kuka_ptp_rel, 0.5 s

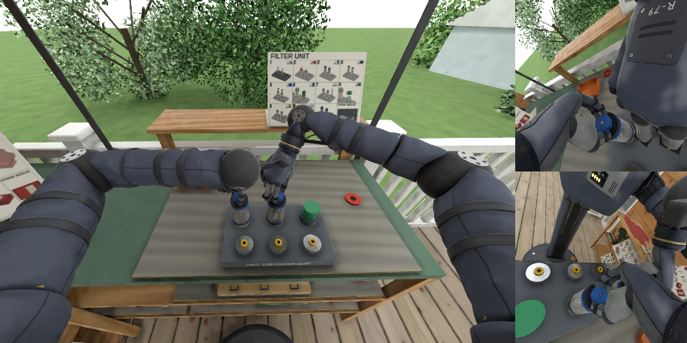R joints 90 24 -86 82 126 -91 -85, 469 -39 1016, 0 0 -100, -82 58 0, 26, tips 15 26 124, 24 67 125, 5 68 124, -10 42 56, -22 42 51. L joints 86 27 -83 123 57 -114 114, 458 78 1014, 0 -1 -100, -89 -45 0, 26, tips 14 -27 124, 25 -68 125, 8 -67 125, -10 -43 56, -22 -42 51. Torso joints 690. Base. Head 3 42. Camera 133 5 1408, 74 4 -67, 5 -100 0

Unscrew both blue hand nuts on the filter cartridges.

R: PTP_REL {A1 0.10, A2 -1.61, A3 -0.36, A4 -1.62, A5 0.07, A6 -2.87, A7 -4.74}
R: GRIP(11.1)
L: PTP_REL {A1 3.60, A2 -1.66, A3 -3.98, A4 -1.89, A5 4.05, A6 -0.06, A7 7.34}
L: GRIP(10.5)
SET_torso({t1 1.2})
